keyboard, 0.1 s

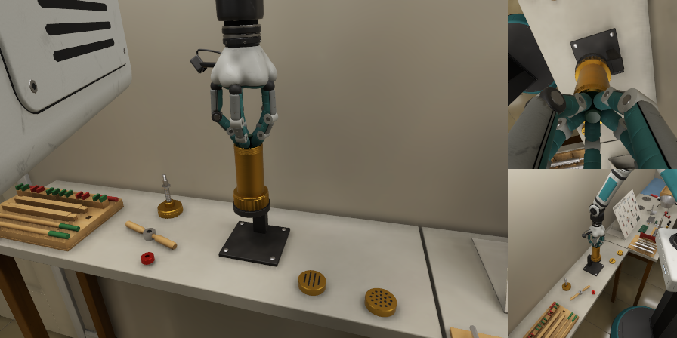R -20 191 546, 0 100 0, 100 0 3, 16, tips 0 -15 146, 15 -5 147, 10 14 147, -10 13 147, -15 -5 147. Base. Camera 433, -2 42 91, 100 5 0

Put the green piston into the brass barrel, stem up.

> thumb 0 -2 -1 index 2 0 0 ring -1 1 0 little -2 -1 0
